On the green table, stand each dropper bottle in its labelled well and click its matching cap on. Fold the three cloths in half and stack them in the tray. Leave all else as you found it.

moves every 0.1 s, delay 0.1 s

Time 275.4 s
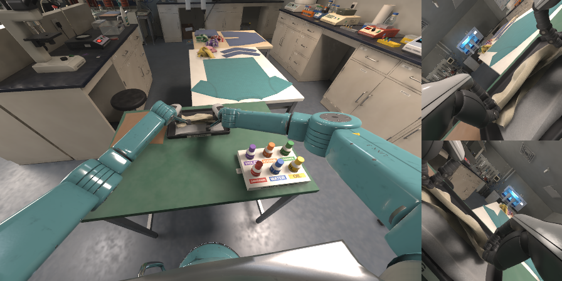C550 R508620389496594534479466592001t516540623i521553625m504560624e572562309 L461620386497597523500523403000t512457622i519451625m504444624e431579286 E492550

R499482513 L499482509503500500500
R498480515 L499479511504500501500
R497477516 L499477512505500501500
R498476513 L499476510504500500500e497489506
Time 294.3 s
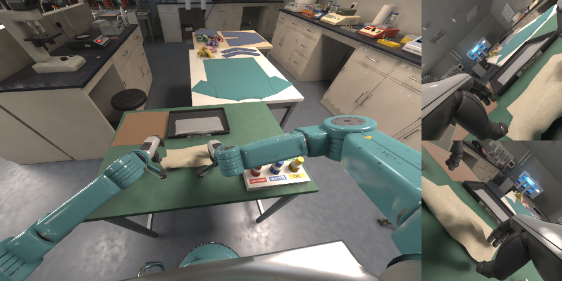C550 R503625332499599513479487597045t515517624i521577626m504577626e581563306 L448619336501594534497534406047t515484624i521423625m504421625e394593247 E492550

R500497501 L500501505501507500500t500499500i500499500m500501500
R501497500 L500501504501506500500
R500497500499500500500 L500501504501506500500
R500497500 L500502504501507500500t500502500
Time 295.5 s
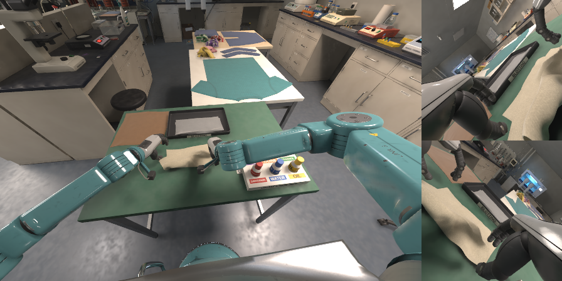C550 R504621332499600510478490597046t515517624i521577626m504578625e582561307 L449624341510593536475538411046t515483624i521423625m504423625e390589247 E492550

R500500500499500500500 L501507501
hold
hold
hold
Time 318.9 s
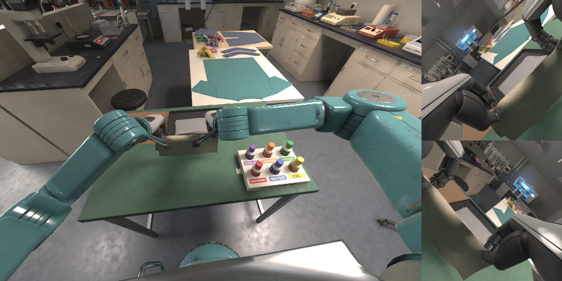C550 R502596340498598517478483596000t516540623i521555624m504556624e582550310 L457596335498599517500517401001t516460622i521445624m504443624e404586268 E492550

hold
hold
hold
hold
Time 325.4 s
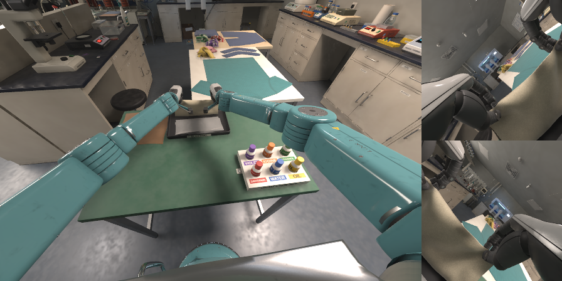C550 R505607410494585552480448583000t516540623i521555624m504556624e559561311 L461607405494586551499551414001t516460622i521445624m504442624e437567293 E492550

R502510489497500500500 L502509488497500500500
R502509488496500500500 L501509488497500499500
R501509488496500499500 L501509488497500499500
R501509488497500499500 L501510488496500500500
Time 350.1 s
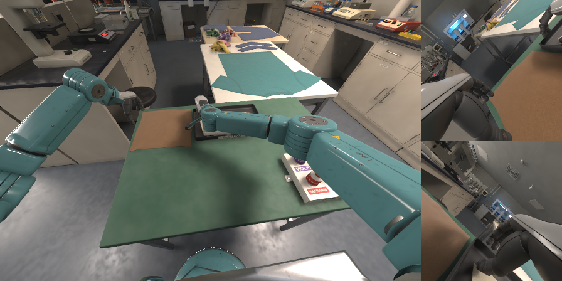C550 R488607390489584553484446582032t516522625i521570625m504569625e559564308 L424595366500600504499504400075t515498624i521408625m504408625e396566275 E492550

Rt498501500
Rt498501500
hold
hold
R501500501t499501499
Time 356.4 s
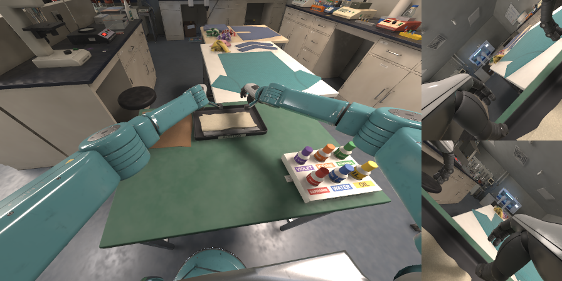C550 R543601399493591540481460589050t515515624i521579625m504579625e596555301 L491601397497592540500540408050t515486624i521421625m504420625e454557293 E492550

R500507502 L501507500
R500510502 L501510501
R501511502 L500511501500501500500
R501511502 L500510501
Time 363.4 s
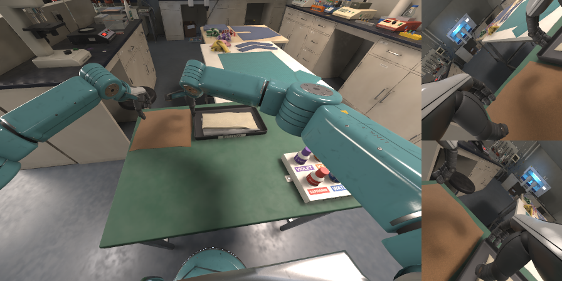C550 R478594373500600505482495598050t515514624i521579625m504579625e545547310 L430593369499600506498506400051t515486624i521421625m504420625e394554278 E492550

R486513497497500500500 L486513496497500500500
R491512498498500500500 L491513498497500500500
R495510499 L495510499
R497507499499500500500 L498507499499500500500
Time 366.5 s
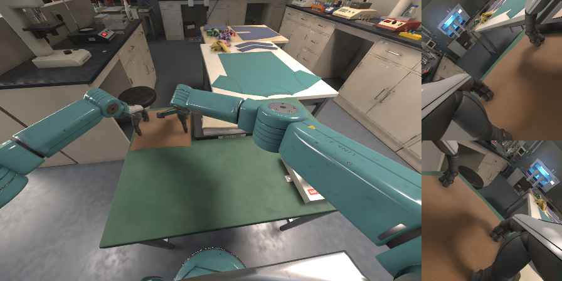C550 R471612371500600500482500598075t515502624i521591625m504592625e537554307 L424612367500600500498500400075t515498624i521408625m504408625e394561276 E492550

L500504500
R500504500 L500505501
Lm500500501
hold
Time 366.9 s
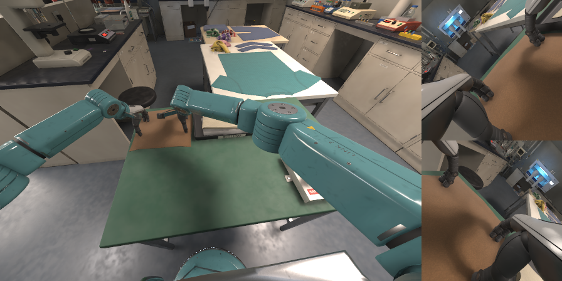C550 R471612372500600501482499598075t515502624i521591625m504592625e537555307 L424612368500600501498501400075t514499624i521408625m504409625e395562277 E492550

Rt500500501m501501501 Lt501499500
hold
Lm500498501
Rt500502500i500496500m500497500 Lt501495500i500504500m500503500
Rt500508499i500491500m500491500 Lt501490500i500509500m500509500
Rt500510499i500487500m500488500 Lt500486500i500513500m500512500
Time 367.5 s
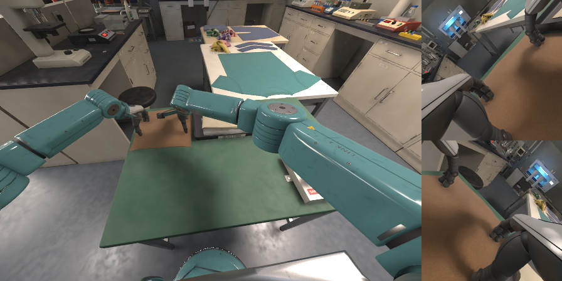C550 R471612372500600501482499598072t515503625i521587625m504591625e537554307 L424612368500600501498501400071t515497624i521412625m504410625e395562277 E492550

Rt500511500i500487500m500499500 Lt500486500i500513500m500504500
Rt500512500i500488500m500501500 Lt500487500i500512500m500498500
Rt500512500i500495500 Lt500488500i500505500
Ri500495500 Lt500502500i500505500
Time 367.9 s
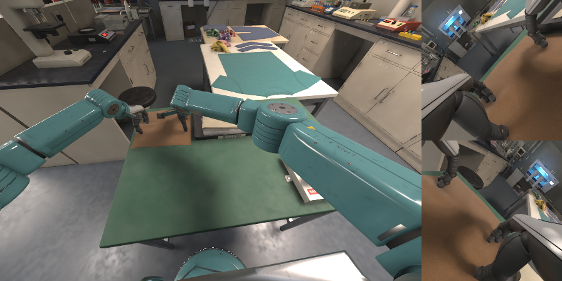C550 R471612371500600500482500598056t515511624i521574625m504591625e536554307 L424612368500600501498501400054t515486624i521423626m504412625e395562277 E492550

Rt500502500i500498500m500498500 Lt501500500i500502500m500501500
Rt501505499i500495499m500495500 L499505500t501496499i500505499m500503500
Rt501509499i500493499m500494500 Lt501491499i500507499m500504500
R500503500 Lt501490499i500507499m500504500
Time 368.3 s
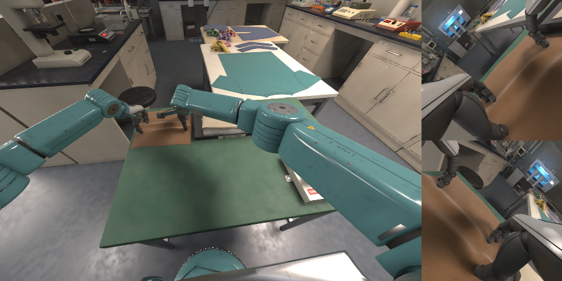C550 R471612372500600500482500598051t515514624i521571625m504589625e537554307 L424612368500600501498501400051t515485624i521426625m504412625e395562277 E492550

Rt501509499i500495499m500494500 Li500506499m500505500
R501504500t500508500i500496500m501493500 Lt501493500i500506499m500506500
Rt500506500i500496500m501493500 Lt500493500
Rt500505500m500493500 Li500505500m500506500
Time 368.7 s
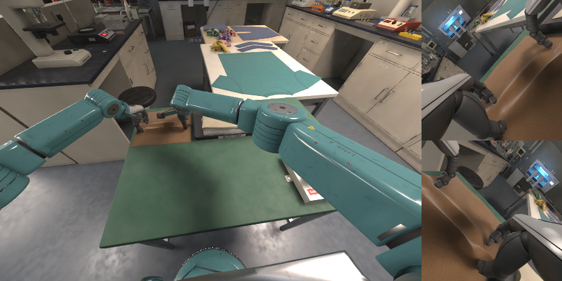C550 R471612371500600500481499598039t516522624i521565625m504586625e537554307 L424612368500600501498501400041t515479624i521431624m504416625e395562277 E492550

R500504500t500506499i500496499m500493499 Lt500493499i500505500m500505500
Rt500507499m500493500 Lt500493499i500506500m500505500
Ri500497500 Lt500493499i500506499m500505500
Rt501507499i500497500m500495500 L499505499t500494499i500506499m500505500
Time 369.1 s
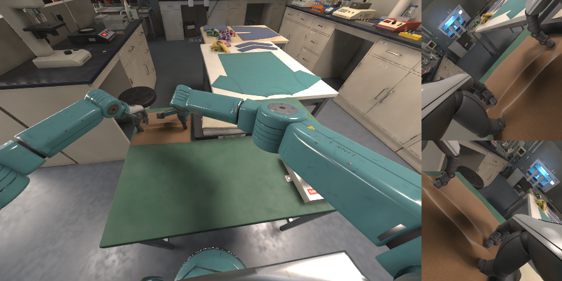C550 R471612371500600500481500598031t515525624i521561624m504580625e537554307 L424612368500600501498501400032t516474623i521434625m504419625e395562277 E492550

Rt500506499i500497500 Lt500495499i500506499m500505500
Rt500505499i500497499m500495499 Lm500506499
Rm500495500 Lt500497499i500504499
Ri500498500 L499505498i500504499m500505500
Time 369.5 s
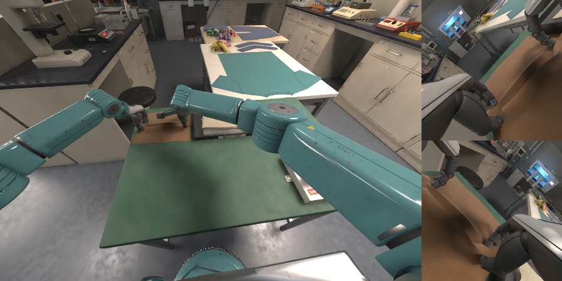C550 R471612371500600501481499598023t516530623i521557623m504579625e537554307 L424612368500600501498501400025t516470623i521437625m504423624e395562276 E492550

R501504499t500501500i500500501 Lt500497500i500505499
Rt500499501i500501501 Lt500499500i500504499
R501505499t500497501 Lt500501501i500503500
L499506498t500502501
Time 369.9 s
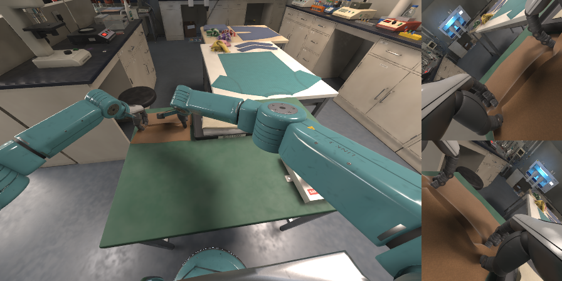C550 R471612372500600501481499598023t516530623i521558624m504579625e537555307 L424612368500600501498501400022t516469623i521438625m504425625e395562276 E492550

Rt499497501i500501501 Lt500503501i500501500
Rt499496501 Lt500503501
Ri500501501 L499505498t500504501i500501500
hold
R501505499
Lt500503501i500501500
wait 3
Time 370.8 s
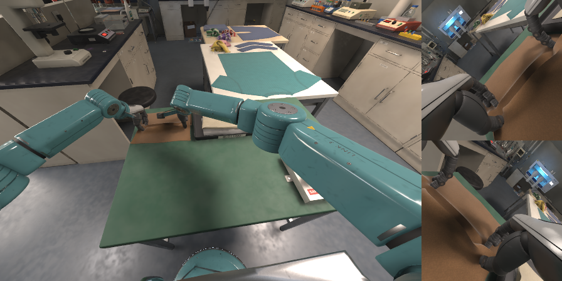C550 R471612372500600501481499598024t516530623i521558625m504578625e537554307 L424612368500600501498501400024t516470624i521438625m504426625e395562276 E492550

R501504499t499500500i500499499m500495500 Lt500499500i500503500m500502500
R501504498t500506498i500495498m500493499 Lt500493498i499507498m500504499
R501503498500500500500t501512497i499492497m500491499 L499504498500500500500t501487496i499511497m500506499
R501503498501500500500t501512497 L499503498501500500500t501486496i499512496m500506499
R501503498501500500500i500495498m500492499 L499503498501500501500t501490497
R501502499501500500500t500507498i500494498m500494499 L499502499502500501500i500506498
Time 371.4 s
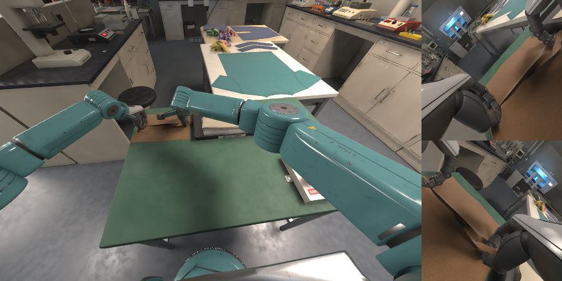C550 R471612371499600502481497598010t516537622i520553623m505571625e538555307 L424612367500600502498502400007t516461621i520445623m504432624e394562276 E492550

R501502499502500500500m500495499 L499502499502500501500t501494498i500507498m500502499
R501503499503500500500t500507498i500493498m500496499 L499502499502500500500m500502500
R501503499t500508498 L500502499502500500500m500502500
R501502499i499492498m500497500 Lt500493498i500507498m500502500
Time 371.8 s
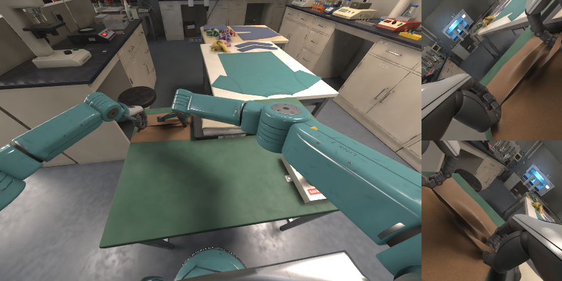C550 R471612371499600506481494598007t516538622i521552624m505567624e540555308 L424612367499600506498506400006t516460621i521446624m504434624e393563274 E492550

L499503499t500494498
Rt500504499i499494498 Lt500496499i500506498
R501503500t501502500i500495499m500500501 Lt500499500i499504499m500499501
Rt501500501i500497500 Lt499501501i499502500m500498501
Rt500499501m500501501 Lt499503501i500501500
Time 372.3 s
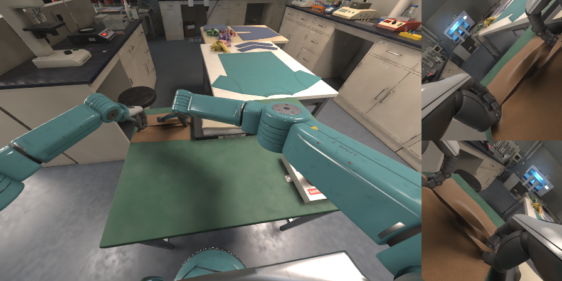C550 R471612371499600506481494598006t515538623i521552625m505566625e540555308 L424612367499600506498506400006t516461622i521446624m504435624e393563274 E492550

Rt500499501 Lt499503501i500501500
Rm499500500 Lt499504501
Rt500498501 Lt499504502i500500501m500499501
Ri500498500 Lt499505502
hold
Lt499504501m500501500
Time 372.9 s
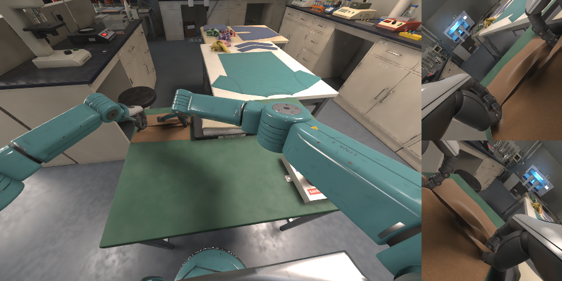C550 R471612371499600506481494598007t515537624i521552626m504566625e540555308 L424612367499600506498506400008t516462623i521446625m504433625e393563274 E492550

hold
Rt500498500i500499499
R501503500t500494501i500506501m500502501 L500502500t499508501i500494500m500498500
R501501500t500488501i500515501m500505501 L500500500t499514502i500486500m500495500
R501497500t500485501i500517500m501506500 L499497500t499516502i500483500m500494500
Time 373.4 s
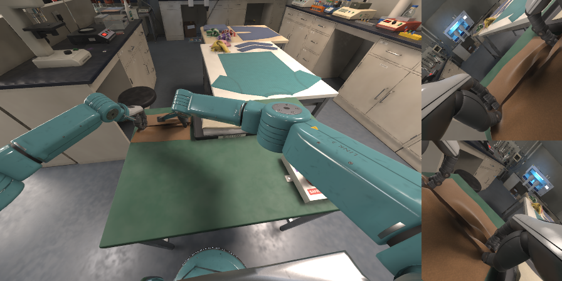C550 R471611371499600506481494598012t515535624i521556626m504568626e540555308 L424612367499600506498506400015t516466623i521440625m504432625e393563274 E492550

R501494500500501499500t500485501i500519499 L499493499t500515501
R500492500t500489500i500511499 L499491500t500511500
R499492500t500496500i500505500m500501500 L500491500499500500500t500503500
R500494501499500500500t501500500 L500494500
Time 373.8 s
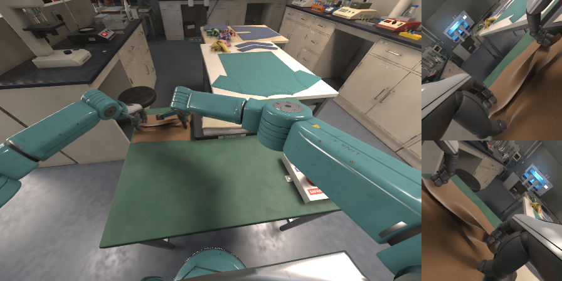C550 R471609371500600506482494598038t515520624i521573625m504573625e540554308 L424609367499600505498505400038t515481624i521428625m504428625e392561274 E492550

R500496501t500502500 L501496500t500498500
hold
R500500500
hold
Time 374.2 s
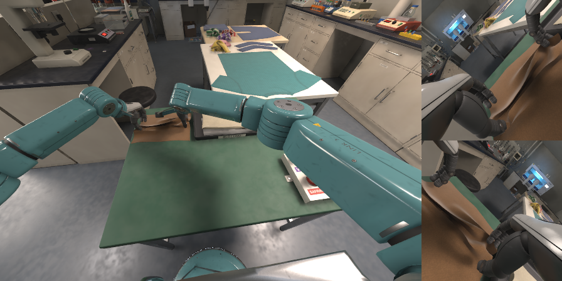C550 R471608371500600505482495598036t515521624i521573626m504573625e540553308 L424608367499600505498505400036t515479624i521428625m504428625e392561275 E492550

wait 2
R500499499t500499500i500501500m500501500 L500499499t500501500i500498500m500499500
R500497497t500493500i500507500m500507500 L500497498500501500500t500507500i500493500m500493500
R501494494499500500500 L500494495499501500500i500493500
R501492491 L500492492
R501491488498501500500 L501491488498500499500
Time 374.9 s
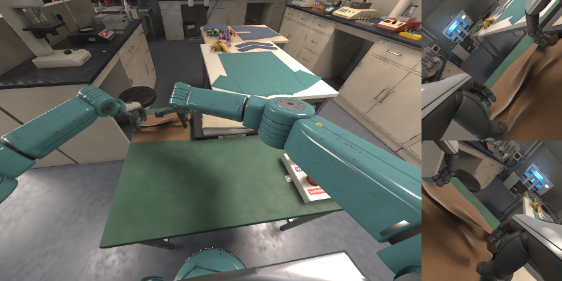C550 R472606369500600504482496598048t515516624i521578626m504579625e542552309 L424606365499600504497504400048t515485624i521422625m504421625e391560274 E492550

R501491484497501500500 L501491485497500499500
R502494480497500500500 L502493480497501499500
R503497476497500500500 L502497477496500500500
R503500474496500500500e509499503 L503501474496500500500
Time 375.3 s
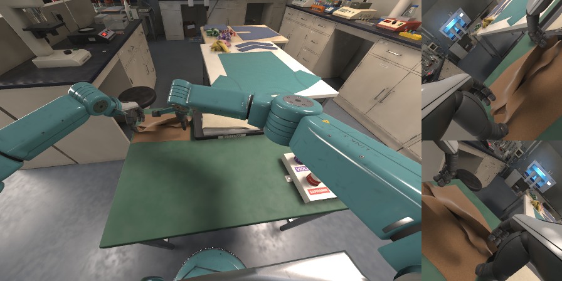C550 R472603362500600501482499598050t515515624i521579626m504580625e546552310 L424603358500600501496501400050t515486624i521421625m504421625e387559270 E492550

R502502474496500499500 L504502474496500500500
R503503475496500499500 L502504474496500500500
R502506476496500499500 L502505477496500499500
R502509482496500500500 L502509483497500499500
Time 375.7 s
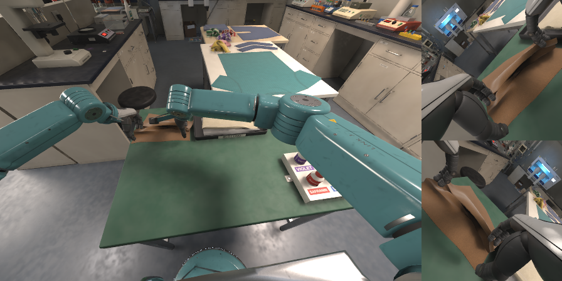C550 R473604351500600496483504598050t515515624i521579625m504580625e549553310 L425604347500600495497495400050t515486624i521421625m504421625e383559265 E492550

R501513489497500500500 L501513489497500500500
R501514494 L501515494
R500513497499500500500 L501513497e500501499
R500509499 L500509499
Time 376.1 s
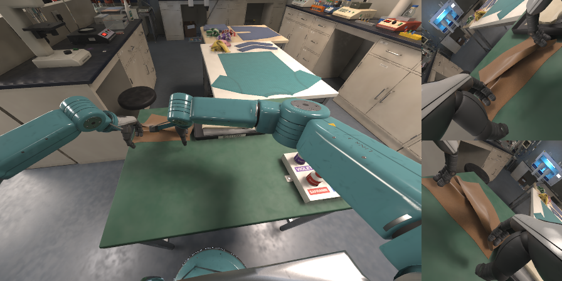C550 R474609346500600492483508598050t515515624i521579626m504580625e550556309 L426609343500600492497492400050t515486624i521421625m504421625e382561263 E492550

R500506500 L500505500
L500503500499500500500
R500502500
hold
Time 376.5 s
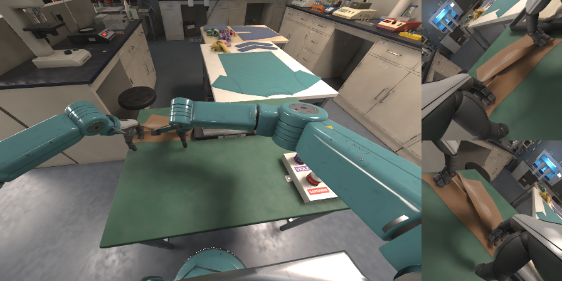C550 R474611346500600492483508598050t515515624i521579625m504579625e550557309 L426611343500600491497491400050t515486624i521421625m504421625e382561263 E492550

hold
hold
L500501500
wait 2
Rm500500501 L500501500
L500502500
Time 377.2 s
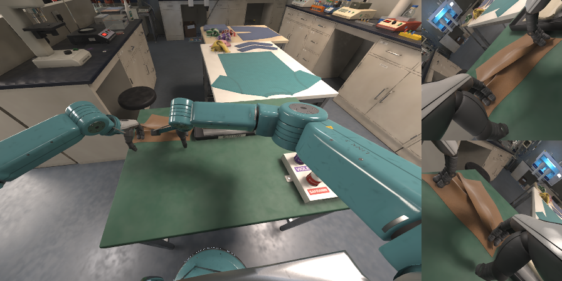C550 R474611346500600492483508598050t515515624i521579625m504579625e550557309 L426611343500600491497491400050t515486624i521421625m504421625e382561263 E492550

L500502500
L500502500
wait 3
R500501499 L500502499
R500501497 L500502497
R501501496m499500501 L500502496
